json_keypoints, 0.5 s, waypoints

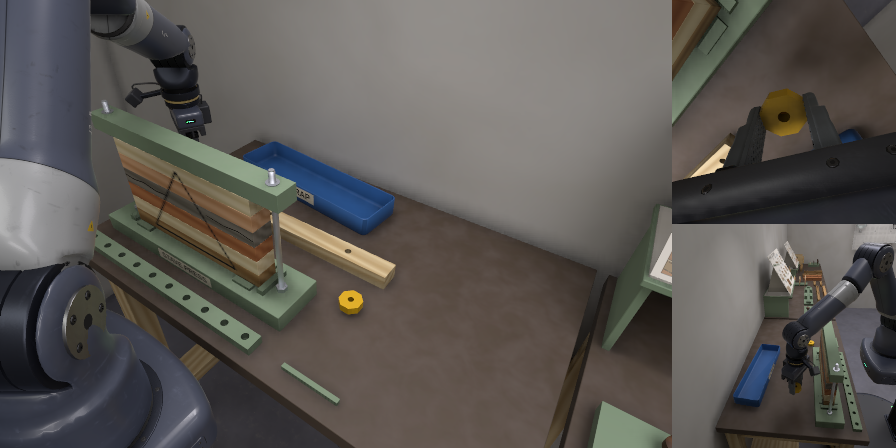R 490 322 911, 0 -1 -100, 46 89 0, 38. Base. Camera 26 -363 1363, 64 45 -62, 58 -81 2
{"arm": {"points": [489.5, 322.5, 1031.1, 476.5, 296.1, 911.2, 503.5, 347.6, 911.1]}, "base": [0.0, 0.0, 0.000]}

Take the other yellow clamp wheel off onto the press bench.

{"arm": {"points": [490.0, 322.5, 952.9, 475.4, 302.9, 832.9, 504.8, 341.3, 832.8]}}
